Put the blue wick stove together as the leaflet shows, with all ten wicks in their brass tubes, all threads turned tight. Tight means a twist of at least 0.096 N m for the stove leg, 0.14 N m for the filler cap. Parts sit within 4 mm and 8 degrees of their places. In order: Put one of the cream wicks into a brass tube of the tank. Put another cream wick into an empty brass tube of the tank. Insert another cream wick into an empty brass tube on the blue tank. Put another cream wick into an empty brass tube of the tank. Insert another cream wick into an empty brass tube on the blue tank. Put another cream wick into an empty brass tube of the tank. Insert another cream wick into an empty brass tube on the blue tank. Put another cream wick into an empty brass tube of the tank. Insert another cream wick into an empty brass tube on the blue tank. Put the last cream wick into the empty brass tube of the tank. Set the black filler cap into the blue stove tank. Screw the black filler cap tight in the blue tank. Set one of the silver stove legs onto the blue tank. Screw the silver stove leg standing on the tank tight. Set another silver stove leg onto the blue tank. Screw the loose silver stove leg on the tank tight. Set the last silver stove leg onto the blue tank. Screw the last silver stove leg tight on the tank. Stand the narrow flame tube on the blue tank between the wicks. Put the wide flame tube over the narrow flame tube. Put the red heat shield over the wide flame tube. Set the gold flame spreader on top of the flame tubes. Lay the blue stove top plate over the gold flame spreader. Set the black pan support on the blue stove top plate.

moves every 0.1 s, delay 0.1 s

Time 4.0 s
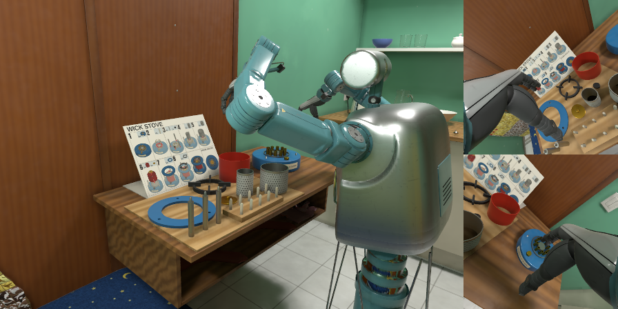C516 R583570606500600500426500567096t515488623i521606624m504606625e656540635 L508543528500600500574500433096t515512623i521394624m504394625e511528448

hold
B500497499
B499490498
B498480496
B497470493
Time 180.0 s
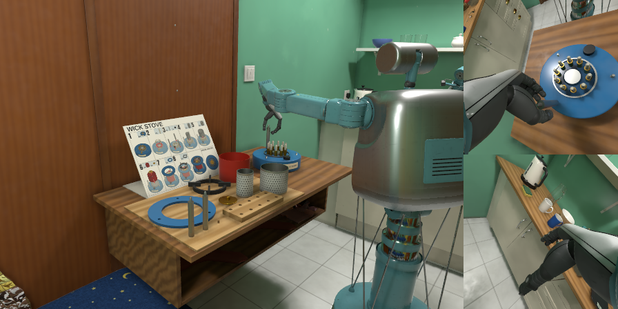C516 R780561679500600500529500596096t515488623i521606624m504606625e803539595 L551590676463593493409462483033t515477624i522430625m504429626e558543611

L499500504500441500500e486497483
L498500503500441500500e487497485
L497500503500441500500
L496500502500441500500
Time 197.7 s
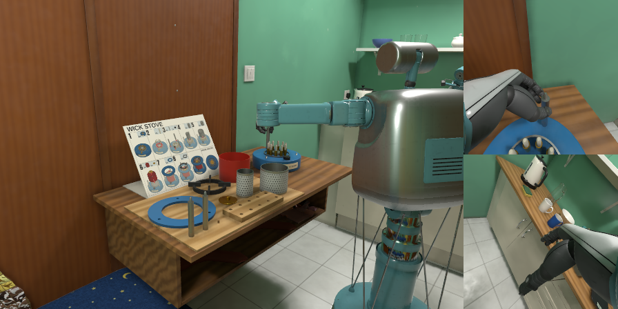C516 R780561679500600500529500596096t515488623i521606624m504606625e803539594 L549591675535577553584500445019t515470624i521435625m504436625e536550565

Li500503500m500504500
Li500504501m500504501
Lm500504500
Li500505500m500505500
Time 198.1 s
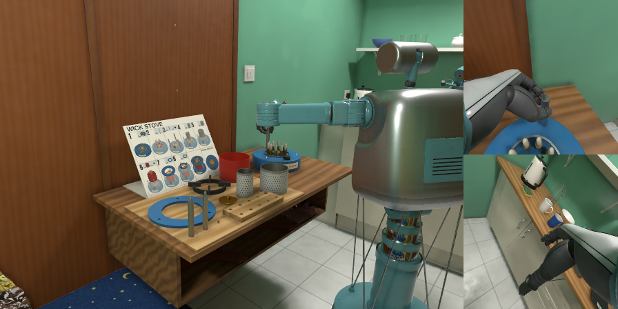C516 R780561680500600500529500596096t515488623i521606624m504606625e803539594 L549591675535577553583500445016t515471624i521439626m504441626e536550565

Li500507500m500501500
Lt500493498i500506498m500502499
L501500500501504500500t502477492i499515493m500507496
L500500500500509499500t504463483i498525487m500513493
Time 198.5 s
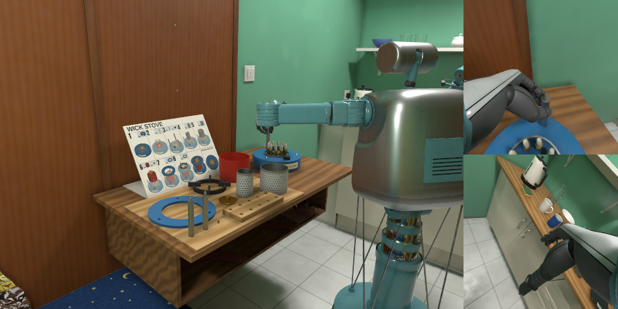C516 R780561680500600500529500596096t515488623i521606624m504606625e803539594 L549591676535577553583500444013t515470624i521442626m504443625e536550565

L499500500500515499500t506457477i498530483m501516492
L499500501500520500500
L499500502500522500500t505457476i498530483m500516491
L499499502500522500500m498517491
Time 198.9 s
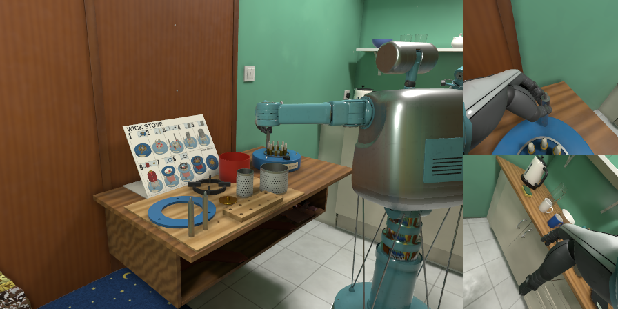C516 R780561680500600500529500596096t515488623i521606624m504606625e803539594 L549591676547577543568500427010t518468624i521443625m507443625e536550564

L499500501500522500500m500516492
L499500501500523500500
L499499502500523499500
L500499502500523499500
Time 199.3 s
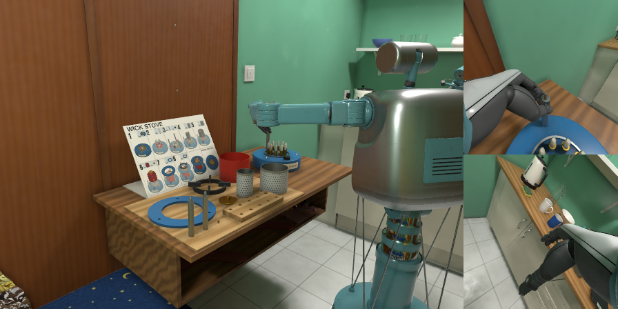C516 R780561680500600500529500596096t515488623i521606624m504606625e803539594 L548591676558577527542500409010t520469624i521444625m508444625e537551568

L501498501500524499500t500455474i498528485m496514492
L501498501500523499500
L500498500500519499500
L498499499500514500500i498525486m502513494
